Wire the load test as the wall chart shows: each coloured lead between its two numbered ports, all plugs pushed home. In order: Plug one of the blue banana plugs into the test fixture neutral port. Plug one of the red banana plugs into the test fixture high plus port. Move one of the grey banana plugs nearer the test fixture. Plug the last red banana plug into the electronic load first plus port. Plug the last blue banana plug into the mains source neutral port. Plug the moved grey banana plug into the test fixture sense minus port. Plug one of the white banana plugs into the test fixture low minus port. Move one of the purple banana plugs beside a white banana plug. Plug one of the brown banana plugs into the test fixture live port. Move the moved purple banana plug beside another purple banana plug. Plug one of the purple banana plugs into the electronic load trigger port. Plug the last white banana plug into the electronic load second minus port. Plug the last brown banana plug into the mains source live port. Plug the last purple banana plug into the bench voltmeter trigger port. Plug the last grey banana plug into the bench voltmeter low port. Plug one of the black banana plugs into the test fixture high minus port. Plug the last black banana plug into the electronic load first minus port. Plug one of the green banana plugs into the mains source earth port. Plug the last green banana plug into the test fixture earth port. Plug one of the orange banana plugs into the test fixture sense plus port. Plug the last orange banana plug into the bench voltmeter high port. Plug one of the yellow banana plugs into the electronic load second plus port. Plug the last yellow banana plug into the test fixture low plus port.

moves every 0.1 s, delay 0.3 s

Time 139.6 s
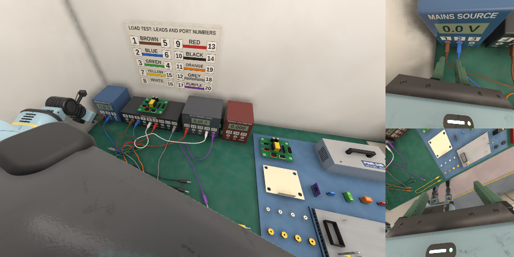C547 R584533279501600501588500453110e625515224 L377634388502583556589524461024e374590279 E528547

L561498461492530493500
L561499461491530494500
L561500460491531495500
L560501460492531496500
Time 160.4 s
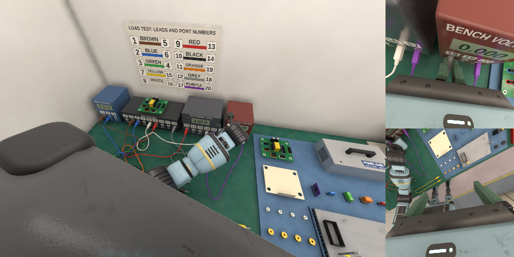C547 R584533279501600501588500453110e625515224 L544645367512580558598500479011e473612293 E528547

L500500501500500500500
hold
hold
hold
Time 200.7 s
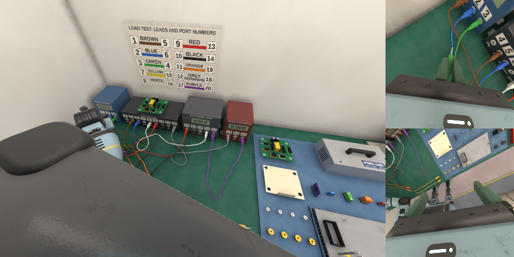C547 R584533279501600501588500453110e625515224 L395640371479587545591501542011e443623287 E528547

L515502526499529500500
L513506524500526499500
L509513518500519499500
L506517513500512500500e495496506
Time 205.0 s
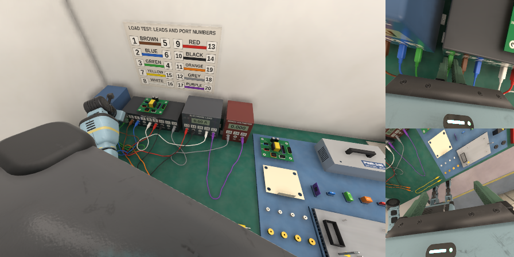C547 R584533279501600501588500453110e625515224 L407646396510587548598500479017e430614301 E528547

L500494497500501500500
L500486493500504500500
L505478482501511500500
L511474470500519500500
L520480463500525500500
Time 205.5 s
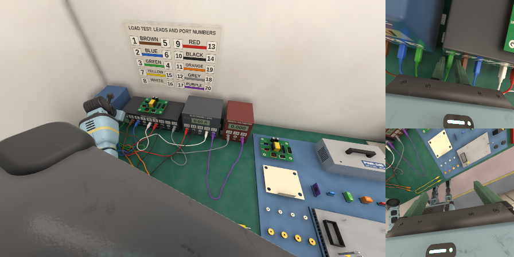C547 R584533279501600501588500453110e625515224 L407645396511587548598500479024e429614301 E528547

L526490462500529500500
L530497461499531500500
L531499461499531500500
L531499461499531500500e479505476
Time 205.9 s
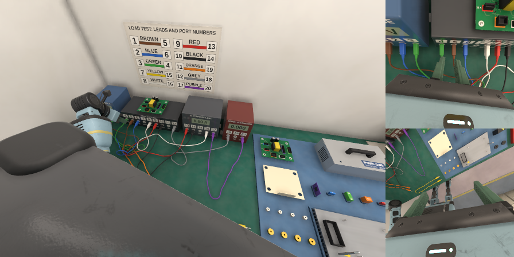C547 R584533279501600501588500453110e625515224 L413635383524587544587501451024e425618293 E528547

L530500460499532500500e465501473
L529501459499532500500e458496473
L529503458499532499500e457491476
L529503458499532499500e457486480
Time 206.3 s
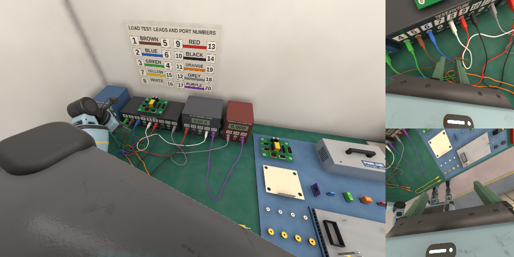C547 R584533279501600501588500453110e625515224 L424634368538587531562501421024e421621286 E528547

L528504458499532499500e458482485
L528505459499531499500e459477491
L527506459499531499500e461473497
L526507458499531499500e469475502
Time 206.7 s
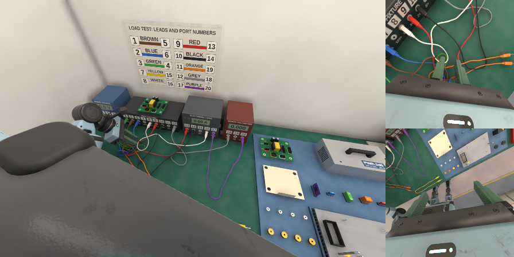C547 R584533279501600501588500453110e625515224 L436634351548587510520501402024e403617276 E528547

L525509458499531499500e483484505
L525509459499531499500e488485510
L525508459499531500500e492488513
L523509460499530500500
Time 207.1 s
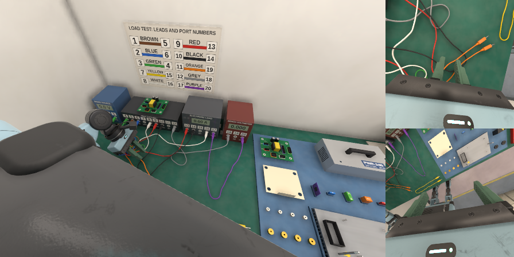C547 R584533279501600501588500453110e625515224 L447636334548587488475500403024e388607274 E528547

L522509462500529500500e505499515
L518507470500524500500e502494517
L512506478499517500500e502495514
L507504487499509499500
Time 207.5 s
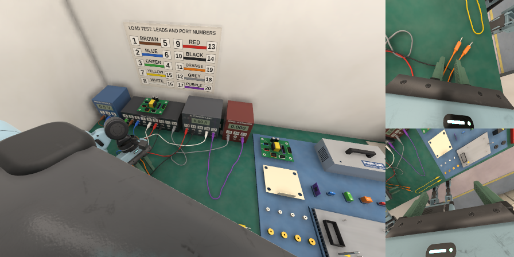C547 R584533279501600501588500453110e625515224 L459641314536587465431500428024e385603280 E528547

L504504493
L502502498
hold
L501501500
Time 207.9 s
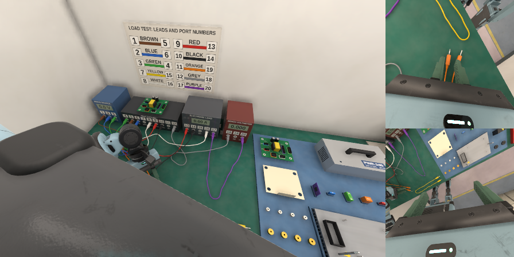C547 R584533279501600501588500453110e625515224 L463643306528587458417500445024e386602283 E528547

hold
hold
L500503500
L500507499500498500497
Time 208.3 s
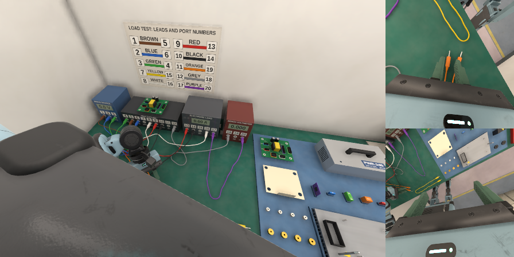C547 R584533279501600501588500453110e625515224 L464643305528586458417500445024e386602283 E528547

L501513498500497500500
L501518499501497500500
L501519499
L500516500
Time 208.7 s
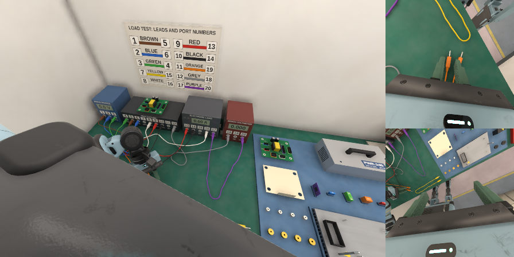C547 R584533279501600501588500453110e625515224 L464645305529586459418500443021e386603282 E528547

L500511500
L500506500
L500502500
L500501500500500500490
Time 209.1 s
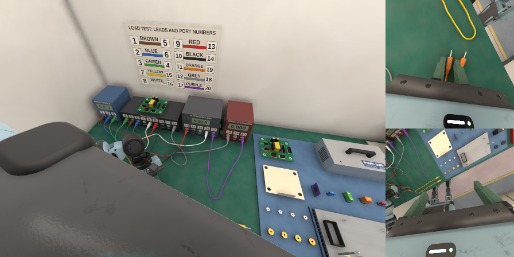C547 R584533279501600501588500453110e625515224 L464652305530587460419501441021e387604280 E528547

hold
hold
L501501501500500500497
hold
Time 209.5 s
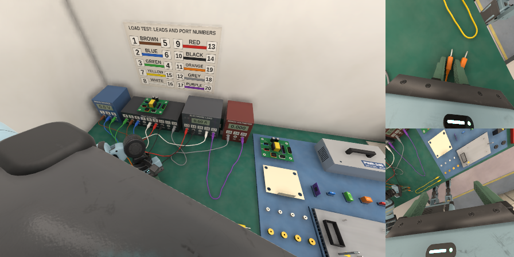C547 R584533279501600501588500453110e625515224 L464653305529587460419500442017e387605280 E528547

L500504500
L500507500500500500494
L500508500500500500494
L500508500500499500495
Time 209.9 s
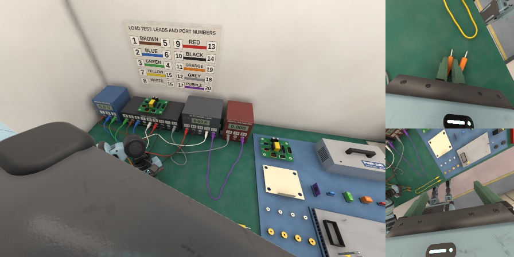C547 R584533279501600501588500453110e625515224 L464653305529587459419500442011e387605280 E528547

hold
hold
L500508500501500501500
hold
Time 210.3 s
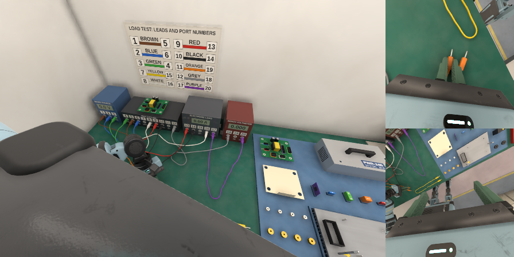C547 R584533279501600501588500453110e625515224 L464654305530586459419500441011e387605280 E528547

hold
hold
L500499500501499500500
L501489501501496500500
L502474507500489500500
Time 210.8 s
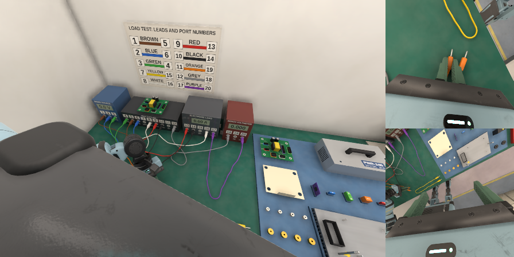C547 R584533279501600501588500453110e625515224 L464654305529586459419500441011e387605280 E528547

L502466514500482500500e496496498
L503475522500476499500
L503489529499472499500
L503498533499470499500
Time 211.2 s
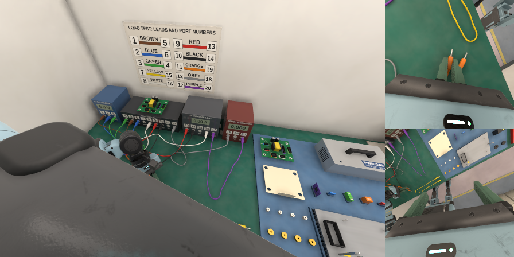C547 R584533278501600501588500453110e625515224 L465646307534587463426500432011e386603280 E528547

L502498535500469500500
L502498534501469500500e509511492
L501498534501469500500e511512492
L501498534501469499500e512512494
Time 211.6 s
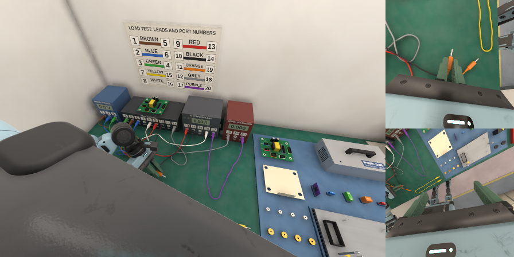C547 R584533279501600501588500453110e625515224 L466642319546586479460500408011e386605277 E528547

L500498535501470499500e513512497
L500498535500470500500e516513499
L500497534500469500500
L499497534501469500500
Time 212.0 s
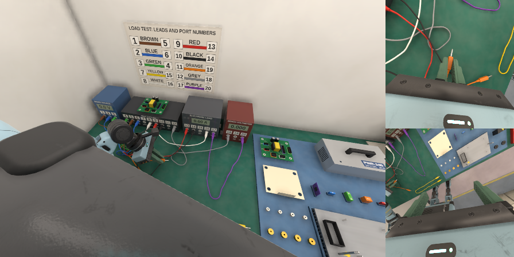C547 R584533279501600501588500453110e625515224 L466641334551586503505500400011e390609275 E528547

L498499533501470500500
L498498533501470499500
L498498533501469499500
L497498533501469500500
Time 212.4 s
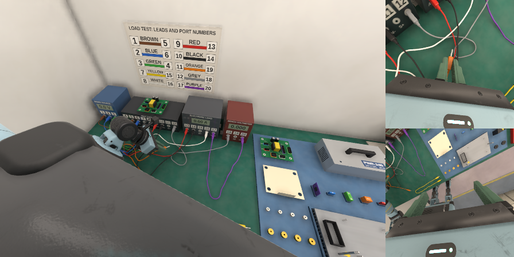C547 R584533279501600501588500453110e625515224 L466640351543586527553500415011e400615276 E528547

L497498533500469500500
L497500532500470500500
L497505529501472500500e534508511
L498513522501479500500
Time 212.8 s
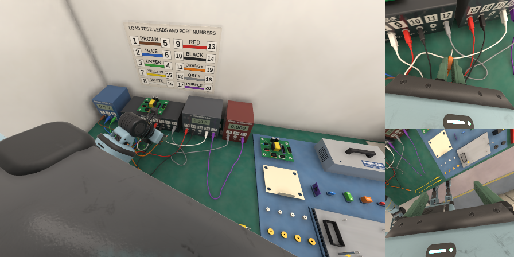C547 R584533279501600501588500453110e625515224 L465639363529586542582500443011e409619279 E528547

L500519515501487500500
L500513509501494500500
L501505505500498500500
hold
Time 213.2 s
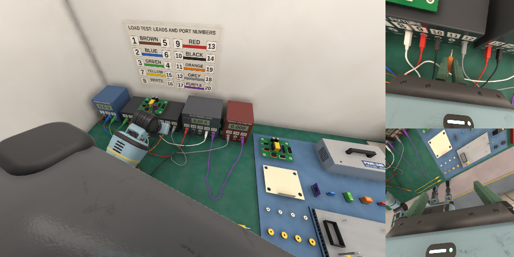C547 R584533278501600501588500453110e625515224 L464643374513586550597500475011e422622283 E528547

hold
hold
hold
L501501503
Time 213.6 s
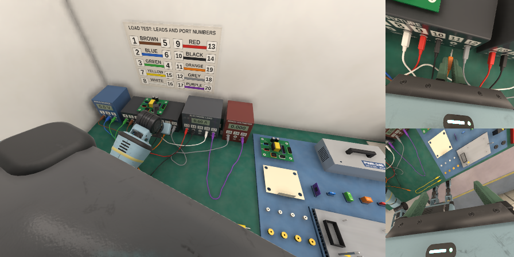C547 R584533278501600501588500453110e625515224 L465645376511586551598500479011e424622284 E528547

L502501507500499500500
L502500508
L502500508
L502500510
L502500510
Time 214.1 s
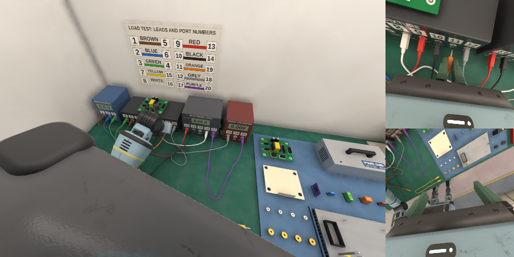C547 R584533278501600501588500453110e625515224 L465645378511586551598500480011e425622285 E528547

L501499506
L500499503
hold
hold
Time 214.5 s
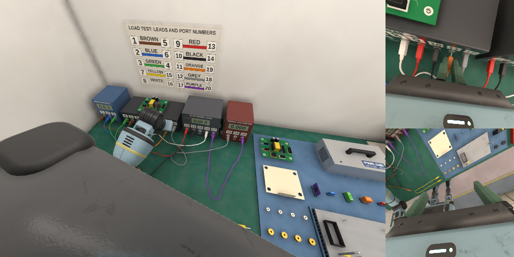C547 R584533279501600501588500453110e625515224 L466645381510586550598500480011e427621288 E528547

hold
L501499505
L502499508
L502499511
L502499510
L502500510
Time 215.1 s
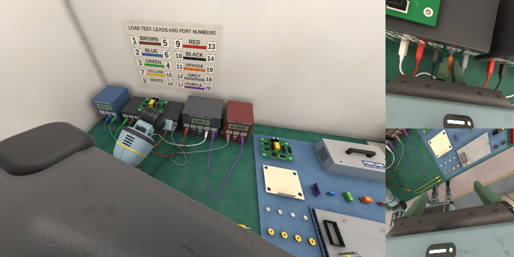C547 R584533279501600501588500453110e625515224 L466645382510586550598500479011e427621289 E528547

L501500508
L500500501
L499500498
hold
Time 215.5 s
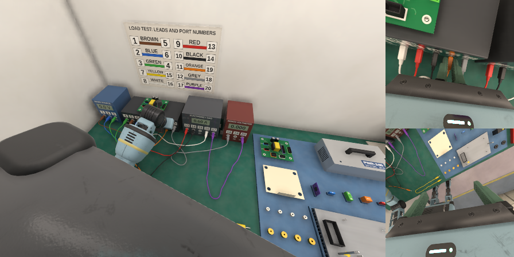C547 R584533279501600501588500453110e625515224 L467645385510586549598500479011e428620292 E528547

hold
L500499498
hold
L500500500
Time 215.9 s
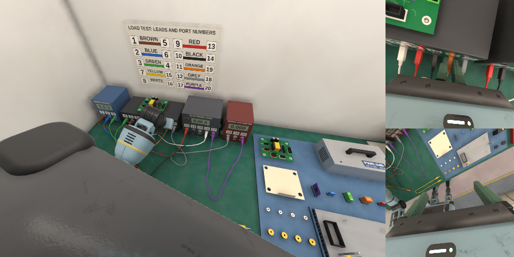C547 R584533278501600501588500453110e625515224 L466645384511586551598500479011e428620290 E528547

hold
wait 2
L500500499500500500513
hold
hold
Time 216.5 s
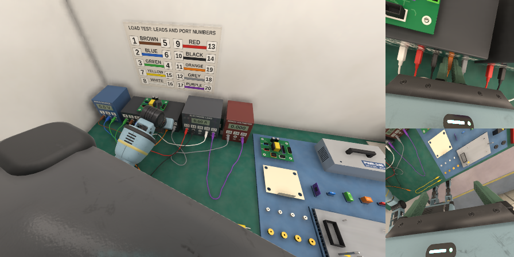C547 R584533279501600501588500453110e625515224 L467645384511586551598500479011e428620290 E528547

hold
L500499500
L499494496500501500500
L498486491500503500500
L498479482500510500500
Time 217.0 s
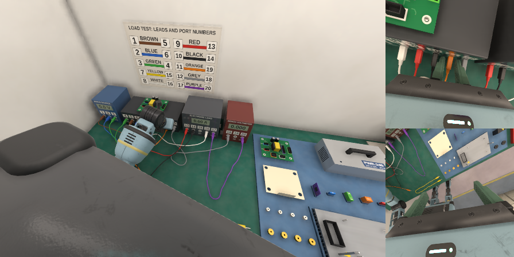C547 R584533279501600501588500453110e625515224 L467645384511586551598500479024e428620290 E528547

L498474473500518500500
L498481468500524500500
L500492467499528501500
L501500467499530501500
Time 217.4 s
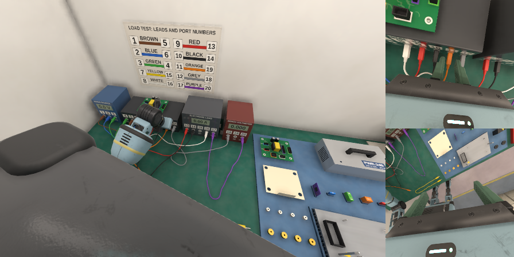C547 R584533279501600501588500453110e625515224 L466638378516585549595500470024e421620288 E528547

L500501466499530500500
L499501466499530500500
L500501466499530500500e475491490
L499502466499530500500e478491491
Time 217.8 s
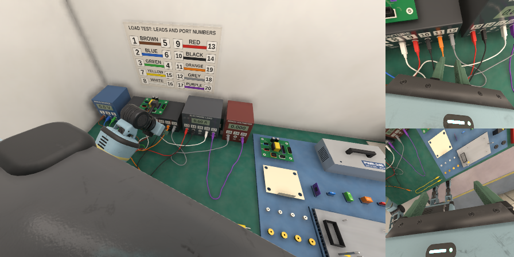C547 R584533279501600501588500453110e625515224 L466635366531586541579501439024e411618284 E528547

L499503466499530500500
L498502466500530501500
L497503466500530501500
L497504465499529500500
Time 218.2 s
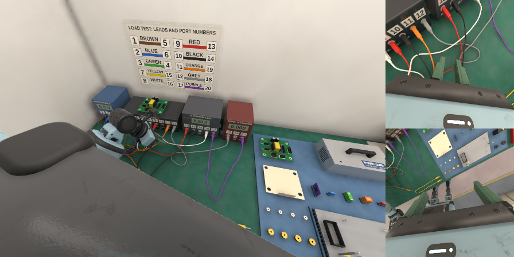C547 R584533278501600501588500453110e625515224 L465635351546586523545500411024e400614279 E528547

L497504465499529500500e487491497
L496504466499530501500e489491499
L496505466500530501500e489490501
L495506466500529500500e490490501
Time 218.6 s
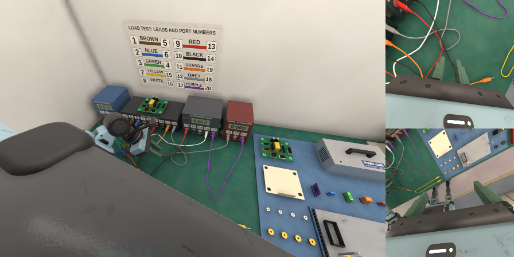C547 R584533278501600501588500453110e625515224 L464636337551586502503500400024e391609277 E528547

L494507466499529500500e491492502
L494505467500530501500e493492505
L494506467500530501500
L494506468500529500500
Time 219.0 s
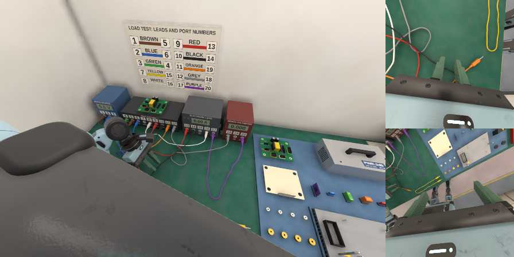C547 R584533279501600501588500453110e625515224 L462638322546586480460500408024e386605276 E528547

L494506469499527500500
L495505475499522501500e496491508
L497504483500516501500e494487511
L498503490500509500500e495490508
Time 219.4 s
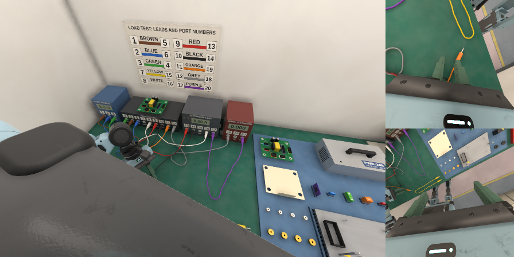C547 R584533278501600501588500453110e625515224 L459641308533587463425501434024e383601278 E528547

L500503494
L501502497
hold
hold
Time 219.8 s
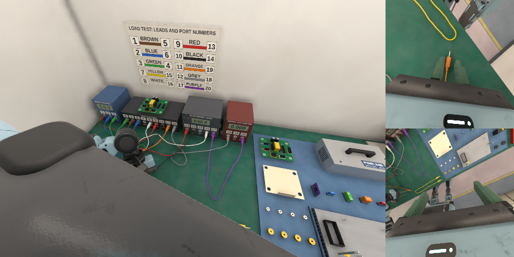C547 R584533279501600501588500453110e625515224 L458643300522587455411500455024e381598282 E528547

hold
L501505500500499500500
L501510500
L500516499500498500500
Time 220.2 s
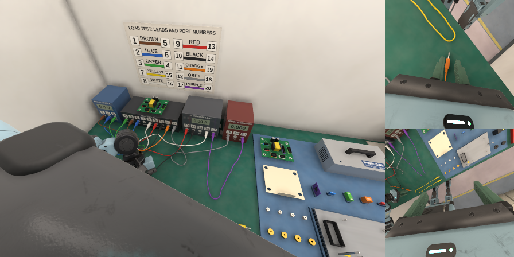C547 R584533279501600501588500453110e625515224 L458643299522587455410500455024e381598282 E528547

L500521500
L500520500
L500517500501499500500
L500511500
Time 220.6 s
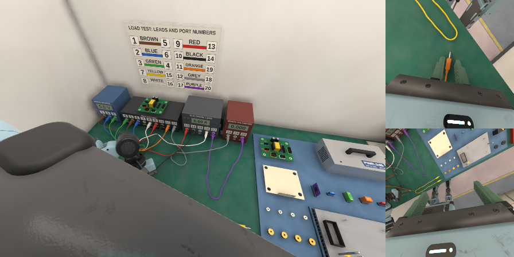C547 R584533279501600501588500453110e625515224 L458648299523586455411500453024e382599280 E528547

L500506500
L500506500500500500476
hold
hold
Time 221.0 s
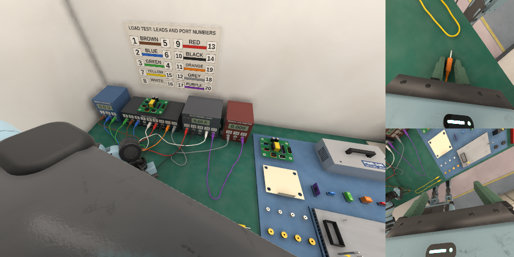C547 R584533279501600501588500453110e625515224 L459654299524587456412500453024e382600279 E528547

hold
hold
hold
hold
hold
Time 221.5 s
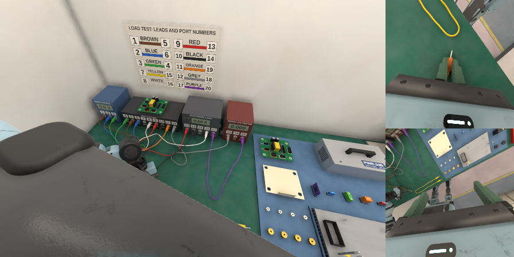C547 R584533279501600501588500453110e625515224 L458653299523587456412500453011e383600279 E528547

L501498500500499500500
L503489501500496500500
L509473504500491500500
L516465507500485500500e502501502
L527475514500478500500e512512501
L537490519500472499500e521521500
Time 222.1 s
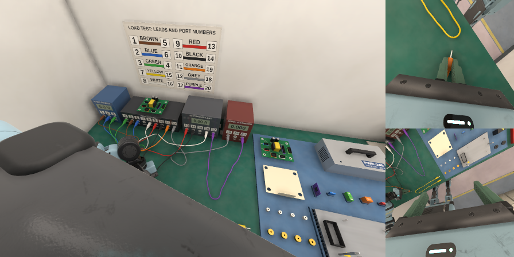C547 R584533278501600501588500453110e625515224 L459650299525587457414500449011e382600279 E528547

L541497522500470499500e526525500
L541498523501470500500e529524499
L540498523501470500500e531523499
L539498523501470499500e533522499
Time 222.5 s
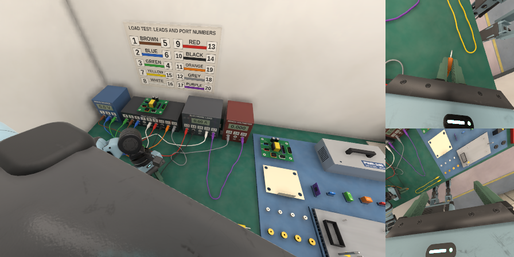C547 R584533278501600501588500453110e625515224 L472641305538587468436500423011e387604280 E528547

L539499522500470499500e536522498
L539497523500470499500e539520499
L538498523501470500500e542518498
L538499522501470500500e545517498
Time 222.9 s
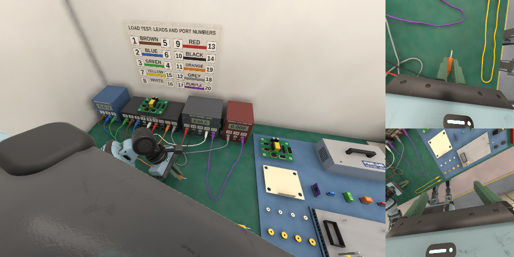C547 R584533278501600501588500453110e625515224 L489641315548587488475500403011e400614280 E528547

L538498523500470500500e547514498
L537499523500471500500e549511498
L536498523501471500500
L535499522501470500500
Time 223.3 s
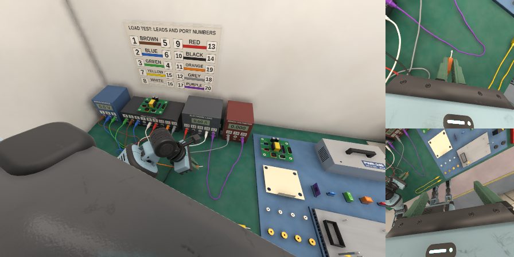C547 R584533278501600501588500453110e625515224 L505640325549587510519500402011e418622279 E528547

L534499521500471500500
L532499520500473500500
L525499516501478500500
L517499510501485500500
